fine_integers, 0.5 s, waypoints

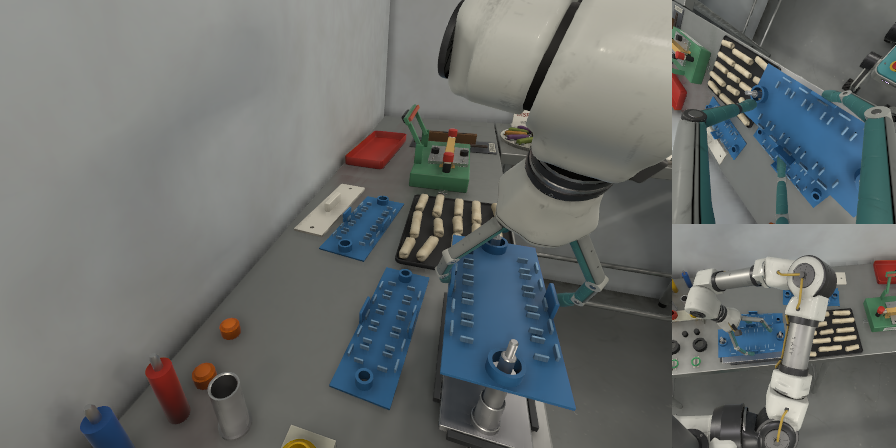R 436 -142 139, 5 -54 -84, -7 84 -54, 119, tips 0 -54 200, 65 32 199, -65 32 199. Base. Camera 488 263 414, 35 -78 -52, -92 -40 -2
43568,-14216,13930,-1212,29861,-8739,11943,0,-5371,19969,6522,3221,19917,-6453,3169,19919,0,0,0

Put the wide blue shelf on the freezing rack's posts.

43553,-14191,10015,-1233,29871,-8675,10445,0,-5350,19969,4717,2752,20034,-4645,2706,20025,-1,-8,-1
